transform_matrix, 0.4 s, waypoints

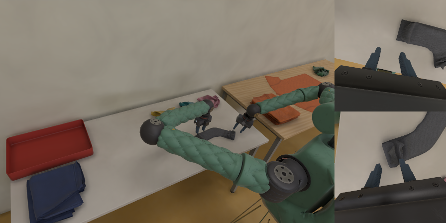R 614 -178 883, 17 13 -98, 76 61 21, 45. L 668 141 952, 0 0 -100, 8 -100 0, 45. Base. Camera -117 912 1990, 65 -41 -65, -47 -88 9
right matrix: -0.626 0.761 0.168 0.614 0.780 0.612 0.133 -0.178 -0.002 0.214 -0.977 0.883; gripper: 0.045
left matrix: 0.996 0.084 -0.001 0.668 0.084 -0.996 0.004 0.141 0.000 -0.004 -1.000 0.952; gripper: 0.045
base: 0.000 0.000 0.000

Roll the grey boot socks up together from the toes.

right matrix: -0.627 0.675 0.390 0.590 0.779 0.544 0.312 -0.199 -0.002 0.499 -0.867 0.869; gripper: 0.049
left matrix: 0.996 0.084 0.000 0.668 0.084 -0.996 0.004 0.140 0.001 -0.004 -1.000 0.952
